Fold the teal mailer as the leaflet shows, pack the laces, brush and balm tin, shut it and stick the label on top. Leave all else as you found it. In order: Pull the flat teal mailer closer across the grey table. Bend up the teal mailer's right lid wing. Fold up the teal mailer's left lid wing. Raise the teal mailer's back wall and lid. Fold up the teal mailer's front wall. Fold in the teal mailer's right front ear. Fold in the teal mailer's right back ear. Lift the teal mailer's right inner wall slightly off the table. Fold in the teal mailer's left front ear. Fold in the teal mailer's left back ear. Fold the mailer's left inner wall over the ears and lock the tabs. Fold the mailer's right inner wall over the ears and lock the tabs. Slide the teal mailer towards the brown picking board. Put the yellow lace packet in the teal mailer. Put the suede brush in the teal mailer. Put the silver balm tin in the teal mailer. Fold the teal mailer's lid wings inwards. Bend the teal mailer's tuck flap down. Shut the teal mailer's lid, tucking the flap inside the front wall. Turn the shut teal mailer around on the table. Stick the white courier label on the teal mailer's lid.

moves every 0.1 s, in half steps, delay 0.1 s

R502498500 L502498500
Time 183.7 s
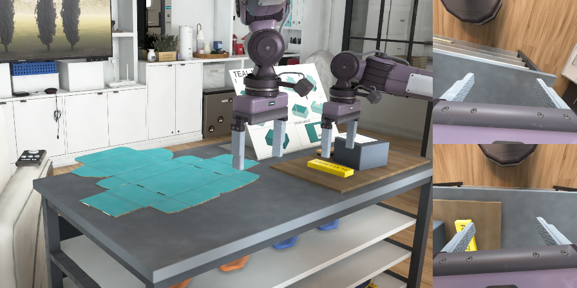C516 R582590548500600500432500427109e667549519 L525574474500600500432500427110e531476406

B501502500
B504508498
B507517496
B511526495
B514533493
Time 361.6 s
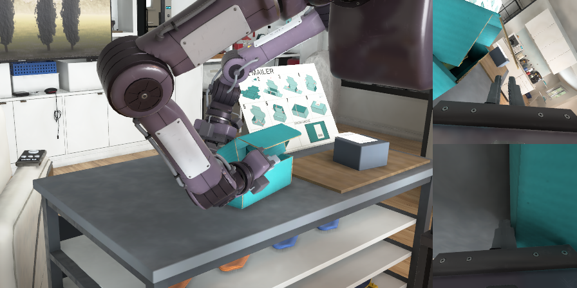C516 R496607553475591467580501441000e577502555 L539587520560502580552424462012e476526419

L537466500511508532500
R504500499500500500500 L535466499512508530500e481468514
L533464499512508530500
L523458501510508531500
L512458500510508529500
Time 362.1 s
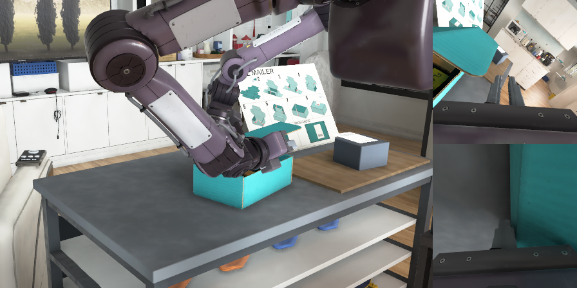C516 R496607553476591467581500441000e576502555 L548578520564512576568447450012e471518422

L506474499508504519500
L504490499
hold
hold
hold
hold
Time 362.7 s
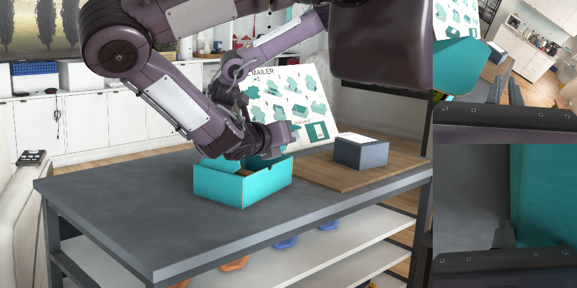C516 R496607553476591467581500441000e577502555 L549573520564515575573457447012e469513421

L504500499
L504500501
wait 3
R502498500500504502500 L483500506500504500500
R502498502500506502500 L466504513500506500500
L470518514500504500500
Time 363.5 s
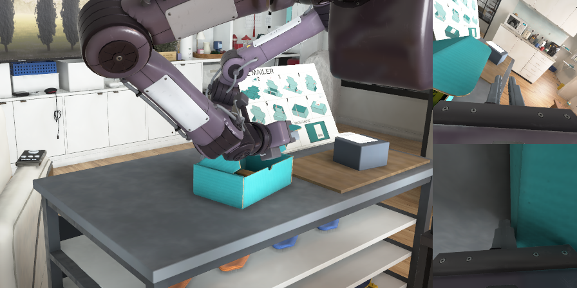C516 R496607553476591468580500440000e577502555 L547573521565515574572456446012e469512421

R504498499500502500500 L486532511
R504498499 L493538508
L493534508
L491534508
L490532510
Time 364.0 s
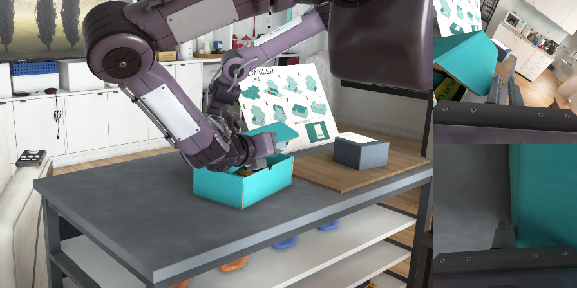C516 R496607553476592468579500438000e577502556 L542580523567515573571456444012e470516425

L486530513
L483526516
L481524516
L481520516
R504502497 L479512517
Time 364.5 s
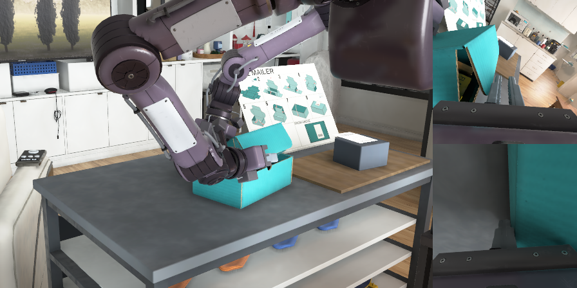C516 R496607553475591468579500438000e577502556 L538589527567515573571456444012e472520428

R504504499 L477498515
R504506497 L479478515
R505510497 L484466512
R505516497 L497480505
R505520497 L504506499
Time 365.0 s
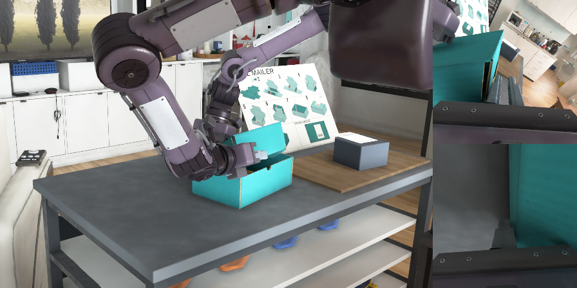C516 R496607554476592468579499438000e576502555 L532587531567515573571456444012e471519429

R504524497 L507520496
R503526495 L506522499
R503526495 L506518499
R505524495 L504514499
R505520495 L502508502
